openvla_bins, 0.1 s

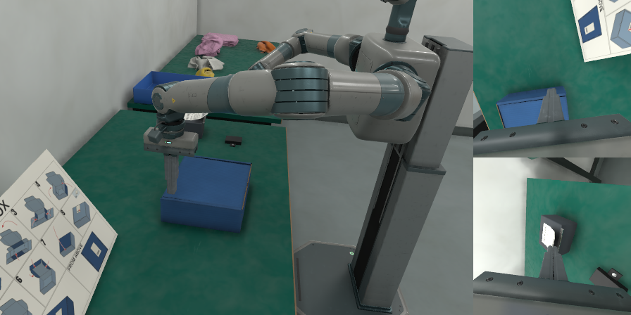R -116 -208 1591, -79 61 6, 58 72 39, 0. L -176 84 997, -7 87 48, -99 -13 9, 0. Base. Camera 715, 8 -87 -48

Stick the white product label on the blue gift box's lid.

132 123 113 128 129 127 0 129 128 128 128 128 128 0 128 128 128
